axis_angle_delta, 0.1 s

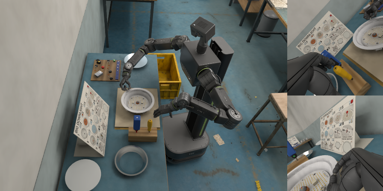R 545 -65 83, -26 88 -40, 96 29 0, 0, tips 15 29 90, 15 46 92, 5 37 59, -8 34 53, -17 33 48. L 419 332 238, 0 0 -100, -91 42 0, 81, tips 13 10 103, 18 -89 104, 3 -90 105, -11 -90 102, -24 -88 86. Base. Camera 847 1167 1410, -22 -64 -74, -96 28 5

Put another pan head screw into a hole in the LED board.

right position: 0.0 0.0 0.4; gripper: 0.1; thumb: 0.0 0.2 -0.1; index: 0.0 -0.2 -0.1; middle: 0.0 0.0 0.0; ring: 0.0 0.0 0.0; little: 0.0 0.0 0.0
left position: 0.0 0.0 0.0
base: 0.0 0.0 0.0
